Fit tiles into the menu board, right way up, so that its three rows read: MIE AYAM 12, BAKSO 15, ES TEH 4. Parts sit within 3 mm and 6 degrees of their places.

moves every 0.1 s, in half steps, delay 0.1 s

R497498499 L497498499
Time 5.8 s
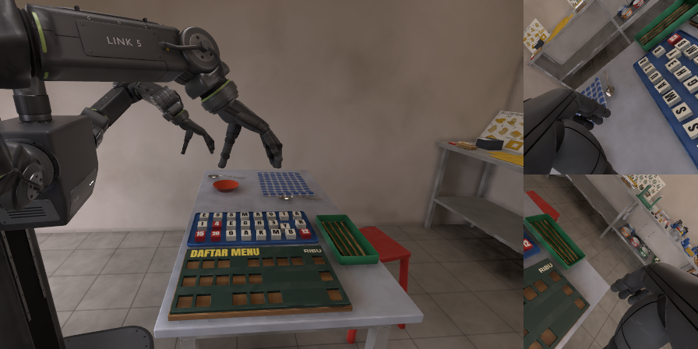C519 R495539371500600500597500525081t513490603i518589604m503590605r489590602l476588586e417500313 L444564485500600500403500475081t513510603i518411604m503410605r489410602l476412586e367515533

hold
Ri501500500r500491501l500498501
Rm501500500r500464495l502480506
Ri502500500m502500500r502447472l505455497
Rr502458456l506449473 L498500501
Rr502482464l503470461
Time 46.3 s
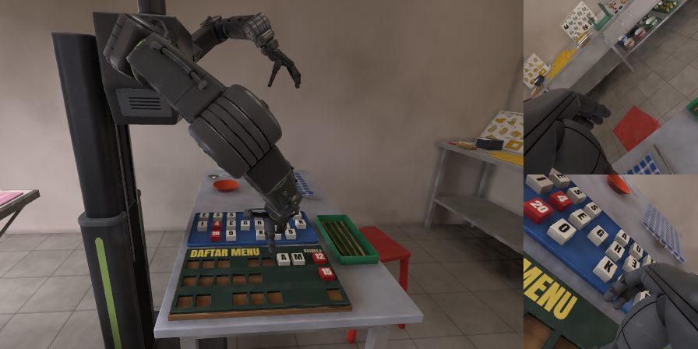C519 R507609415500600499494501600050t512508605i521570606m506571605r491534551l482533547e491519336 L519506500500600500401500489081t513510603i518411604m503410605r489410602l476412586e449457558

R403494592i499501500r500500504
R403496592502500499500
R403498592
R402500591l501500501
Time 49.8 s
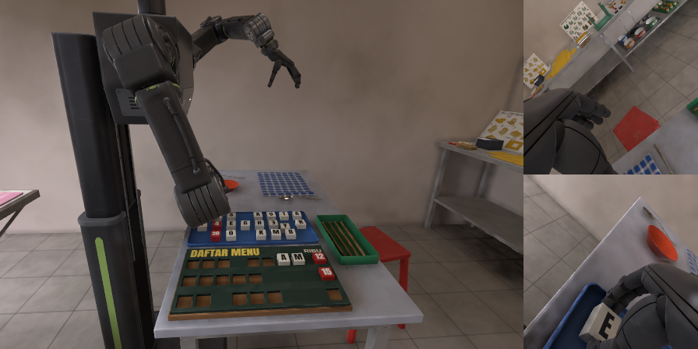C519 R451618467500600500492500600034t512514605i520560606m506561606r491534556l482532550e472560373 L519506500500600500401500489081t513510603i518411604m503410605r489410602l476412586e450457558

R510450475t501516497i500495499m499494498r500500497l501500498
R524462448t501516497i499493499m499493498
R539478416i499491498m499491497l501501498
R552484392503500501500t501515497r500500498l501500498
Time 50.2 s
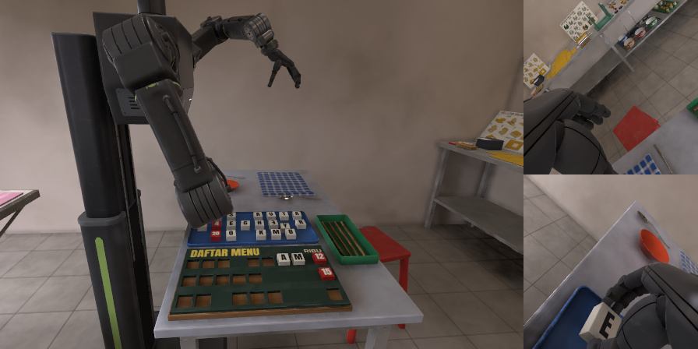C519 R453611464500600500492500600032t513517604i520561605m505561605r491534553l482533548e474558369 L519506500500600500401500489081t513510603i518411604m503410605r489410602l476412586e450457558

R558488378r500500498l500500498
R561490374m500492498r500500498l500500498e524418386
R561492374e521410394
R561492374r500500498l500501498
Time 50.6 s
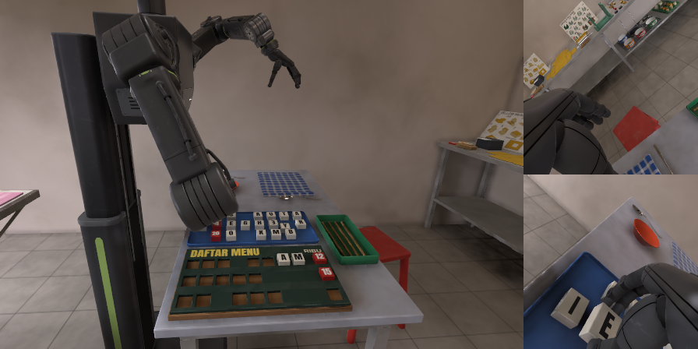C519 R462609445500600501492499600031t513516604i520560605m505560605r492534551l482533546e478548350 L519506500500600500401500489081t513510603i518411604m503410605r489410602l476412586e450457558

R562494373
R562496372
R560496372r500501498l500501499
R561496374
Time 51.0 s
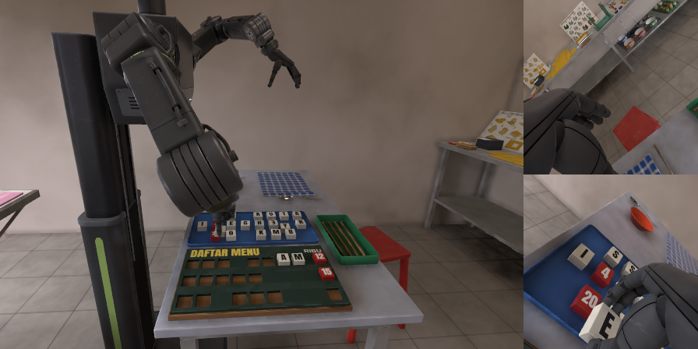C519 R473608425500600501491499600031t513516604i520560605m505560605r492534549l482534544e480532334 L519506500500600500401500489081t513510603i518411604m503410605r489410602l476412586e450457558

R561498374498498501500
R562500376e515402466
R562502378497500499500e496422469
R562502381e463456465
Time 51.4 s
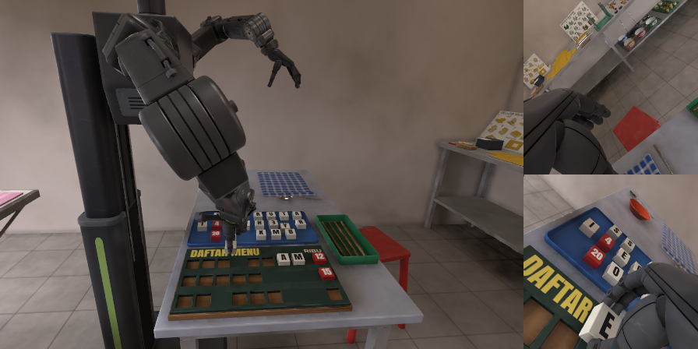C519 R483607404499600501490499600031t513516604i520560605m505560605r492535548l482535543e481515326 L519506500500600500401500489081t513510603i518411604m503410605r489410602l476412586e450457558

R560502381
R557502380
R554504389
R546506404
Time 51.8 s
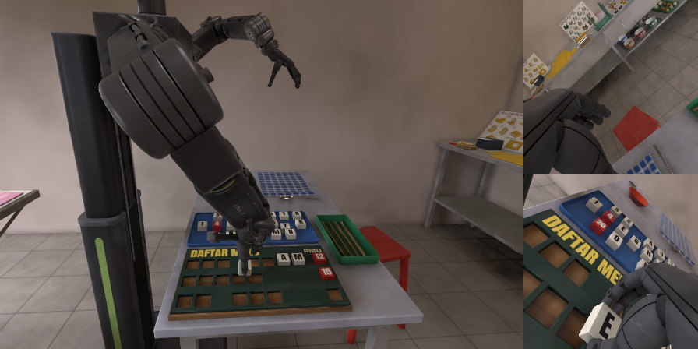C519 R494608384499600500491500600031t513516604i520560605m505560605r492535548l482535543e473509320 L519506500500600500401500489081t513510603i518411604m503410605r489410602l476412586e449457558

R532506433
hold
R505500487
hold
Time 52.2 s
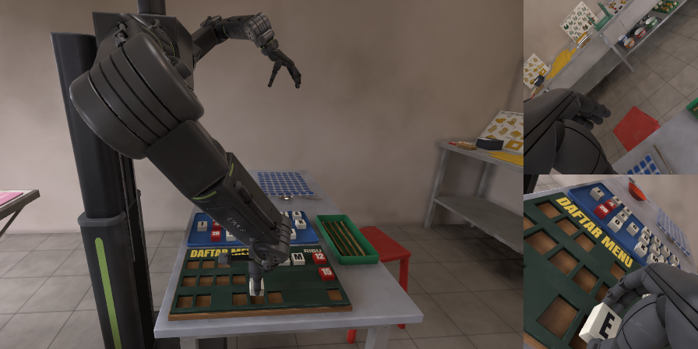C519 R500609371499600501491499600031t513516604i520560605m505560605r492535548l482535543e470508318 L519506499500600500401500489081t513510603i518411604m503410605r489410602l476412586e450457558

hold
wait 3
R499500503
hold
R497498504
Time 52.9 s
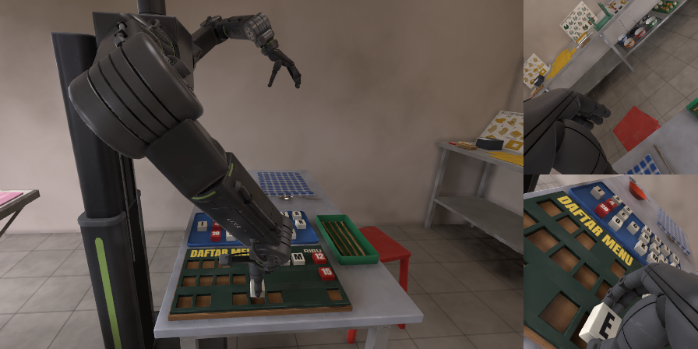C519 R500609371500600500491500600031t513516604i520560605m505560605r492535548l482535543e470508318 L519506500500600500401500489081t513510603i518411604m503410605r489410602l476412586e450457558

hold
hold
hold
R498510501502498495500
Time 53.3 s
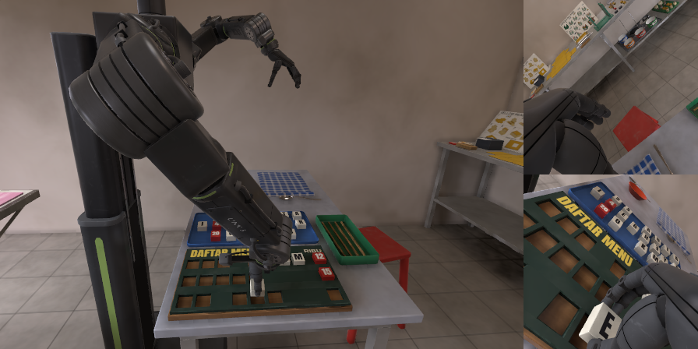C519 R500609371500600500491500600031t513516604i520560605m505560605r492535548l482535543e470508318 L519506500500600500401500489081t513510603i518411604m503410605r489410602l476412586e450457558

R500522500502498490500
R500526500500498491500
R499524503499498494500
R499518503
